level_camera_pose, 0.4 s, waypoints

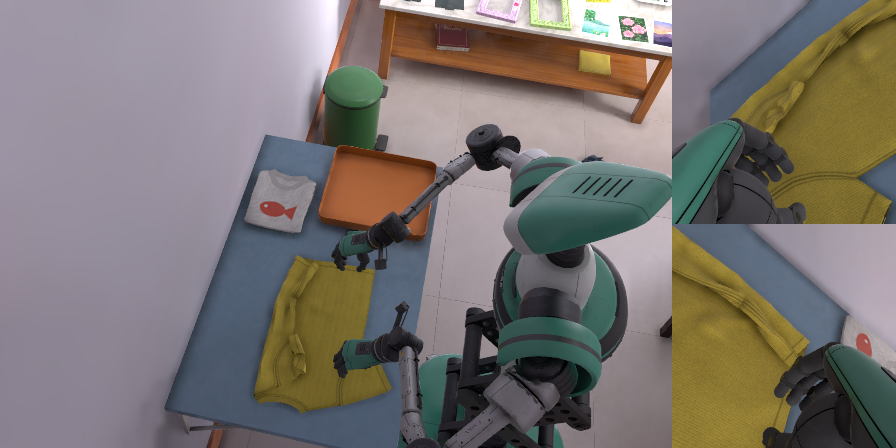R 102 1645 1030, 2 100 -1, -98 3 20, 30, tips 15 24 124, 21 69 125, 4 69 125, -13 69 122, -27 72 109. L 111 1641 745, 0 100 0, 98 0 -20, 30, tips 15 -25 124, 21 -69 126, 4 -69 125, -13 -70 122, -28 -72 109. Base. Camera 1705, 3 81 58, 100 -4 0
R525911508502600499402503520030t500500500i500500500m500500500r500500500l500500500 L528910436500600500598500480030t500500500i500500500m500500500r500500500l500500500 B500500500

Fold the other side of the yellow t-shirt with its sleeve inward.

R538914507501600499402501521030 L544914432498600500598502480030
